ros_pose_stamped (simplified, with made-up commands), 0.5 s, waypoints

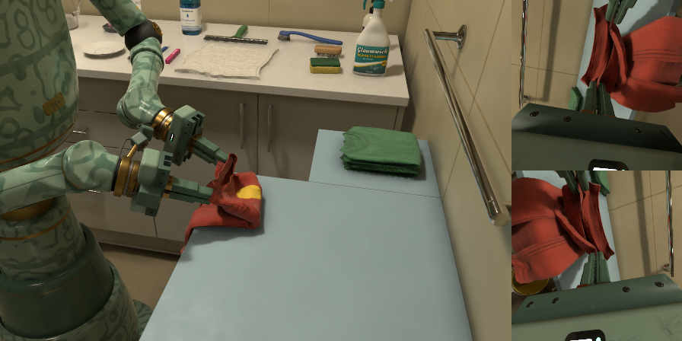R 453 -66 73, 90 28 -34, 35 1 94, 2. L 450 52 72, 91 -25 -33, -35 -2 -94, 4. Base. Camera 667 -648 539, -17 81 -56, 98 21 0
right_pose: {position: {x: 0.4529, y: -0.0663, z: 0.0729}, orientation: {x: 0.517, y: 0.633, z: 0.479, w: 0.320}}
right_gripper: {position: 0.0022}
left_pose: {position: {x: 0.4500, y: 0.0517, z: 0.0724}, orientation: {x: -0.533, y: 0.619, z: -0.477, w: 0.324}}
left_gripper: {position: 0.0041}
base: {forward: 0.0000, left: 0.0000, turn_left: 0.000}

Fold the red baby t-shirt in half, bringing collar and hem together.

right_pose: {position: {x: 0.4745, y: -0.0666, z: 0.0997}, orientation: {x: 0.538, y: 0.646, z: 0.456, w: 0.291}}
right_gripper: {position: 0.0000}
left_pose: {position: {x: 0.4714, y: 0.0525, z: 0.1002}, orientation: {x: -0.552, y: 0.633, z: -0.453, w: 0.298}}
left_gripper: {position: 0.0000}
base: {forward: 0.0001, left: 0.0000, turn_left: 0.000}
